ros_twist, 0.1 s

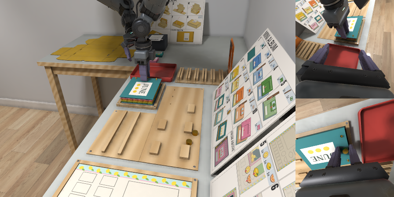R 292 -73 51, 0 0 -100, 67 74 0, 29. L 324 57 107, -14 -82 -55, -82 41 -40, 94. Base. Camera -50 -876 463, 34 79 -52, 90 -43 -5

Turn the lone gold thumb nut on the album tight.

right_twist: {linear: {x: 0.004, y: -0.001, z: 0.002}, angular: {x: 0.00, y: 0.00, z: 0.03}}
right_gripper: {position: 0.000}
left_twist: {linear: {x: 0.000, y: 0.000, z: 0.000}, angular: {x: 0.00, y: 0.00, z: 0.00}}
left_gripper: {position: 0.094}
cmd_vel: {linear: {x: 0.000, y: 0.000}, angular: {z: 0.00}}
